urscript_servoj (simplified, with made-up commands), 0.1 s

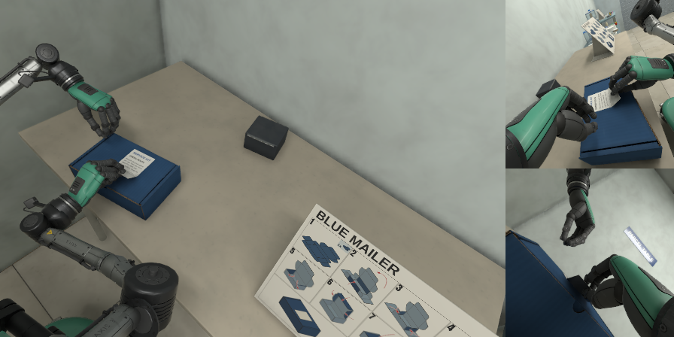R joints 60 6 -100 92 -42 -97 85, 506 91 101, 83 -21 -51, 55 17 82, 0, tips 15 41 124, 24 54 125, 5 51 125, -10 43 56, -22 42 51. L joints 59 30 -25 63 89 -96 -57, 568 193 143, -17 -24 -95, -24 95 -20, 3, tips 15 -37 125, 21 -56 125, 4 -55 125, -12 -56 122, -28 -59 109. Torso joints 240. Base. Camera 185 -399 775, 61 21 -76, 47 -88 13
right: servoj([1.0517, 0.1008, -1.7435, 1.6010, -0.7266, -1.6978, 1.4802])
right: rq_move(255)
right: set_thumb([0.015, 0.041, 0.124])
right: set_index([0.024, 0.054, 0.125])
right: set_middle([0.005, 0.051, 0.125])
right: set_ring([-0.010, 0.043, 0.056])
right: set_little([-0.022, 0.042, 0.051])
left: servoj([1.0345, 0.5181, -0.4306, 1.0919, 1.5513, -1.6671, -0.9933])
left: rq_move(246)
left: set_thumb([0.015, -0.037, 0.125])
left: set_index([0.021, -0.056, 0.125])
left: set_middle([0.004, -0.055, 0.125])
left: set_ring([-0.012, -0.056, 0.122])
left: set_little([-0.028, -0.059, 0.109])
set_torso([0.240])
set_base([0.000, 0.000, 0.0000])

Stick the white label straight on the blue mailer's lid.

right: servoj([1.0519, 0.1006, -1.7437, 1.6020, -0.7267, -1.6985, 1.4792])
right: set_thumb([0.014, 0.051, 0.120])
right: set_index([0.022, 0.048, 0.122])
right: set_middle([0.006, 0.045, 0.122])
right: set_little([-0.022, 0.042, 0.052])
left: servoj([1.0598, 0.4209, -0.4743, 1.0340, 1.4987, -1.5980, -0.9877])
left: rq_move(248)
left: set_thumb([0.015, -0.038, 0.125])
left: set_middle([0.003, -0.056, 0.125])
left: set_ring([-0.012, -0.057, 0.122])
left: set_little([-0.027, -0.059, 0.109])
set_base([0.000, 0.000, 0.0003])
